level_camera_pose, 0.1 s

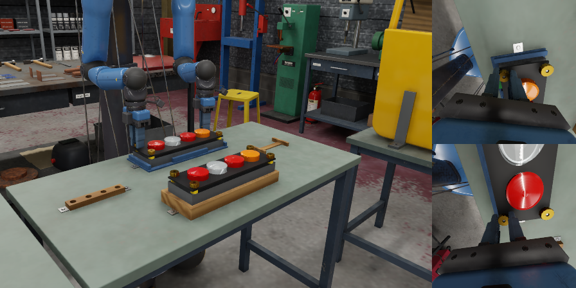R -256 461 1207, -1 100 0, 69 0 -72, 22. L -30 461 1415, 0 100 0, 39 0 -92, 23. Base. Camera 525, 1 35 94, 100 -3 0
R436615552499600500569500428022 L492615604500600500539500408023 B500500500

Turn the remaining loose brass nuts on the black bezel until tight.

R436615552499600500530500405014 L492615604501600500495500400014
